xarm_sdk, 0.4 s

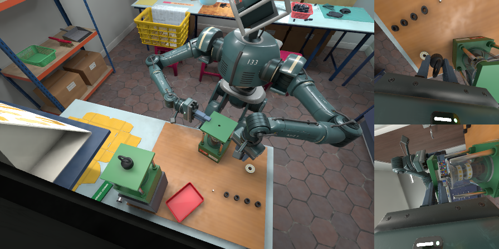R 416 34 226, -4 100 -1, 0 -1 -100, 9. L 454 226 188, -1 0 -100, -29 -96 0, 31. Base. Camera 823 243 816, -46 -37 -81, -61 79 -1
right.set_servo_cartesian([416.0, 34.1, 226.1, -90.5, -0.1, 2.1])
right.set_gripper_position(71)
left.set_servo_cartesian([454.5, 225.6, 188.4, -179.9, 0.6, -16.8])
left.set_gripper_position(236)
base.move(0.0, 0.0, 0.0)

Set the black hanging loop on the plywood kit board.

right.set_servo_cartesian([435.2, -13.9, 249.3, -90.2, -0.1, 2.2])
right.set_gripper_position(0)
left.set_servo_cartesian([455.1, 231.2, 91.7, -179.4, 0.5, -19.8])
left.set_gripper_position(154)
base.move(-0.1, 0.1, 0.0)
